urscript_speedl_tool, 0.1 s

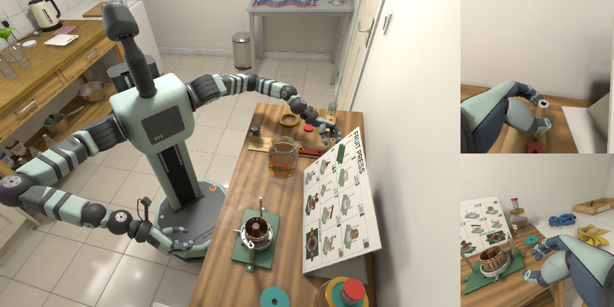R -205 743 344, 73 56 39, 47 1 -88, 30, tips 12 18 104, 20 61 106, 5 61 105, -8 34 55. L 339 800 754, 13 58 -80, -99 0 -17, 34, tips 13 -15 104, 20 -61 105, 5 -63 105, -8 -33 56. Base. Camera 894, -7 74 67, 99 10 0

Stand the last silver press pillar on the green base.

speedl(in_tool([0.000, 0.000, 0.000, 0.00, 0.00, 0.00]), a=5) # right
rq_move(160) # right
set_thumb([0.000, 0.000, 0.000]) # right
set_index([0.000, 0.000, 0.000]) # right
set_middle([0.000, 0.000, 0.000]) # right
set_ring([0.000, 0.000, 0.000]) # right
speedl(in_tool([-0.030, 0.002, 0.019, 0.00, 0.00, 0.00]), a=5) # left
rq_move(170) # left
set_thumb([0.000, -0.011, 0.000]) # left
set_index([0.001, 0.016, 0.000]) # left
set_middle([0.000, 0.017, 0.000]) # left
set_ring([0.000, 0.000, 0.000]) # left
set_base([0.000, 0.000, 0.00])
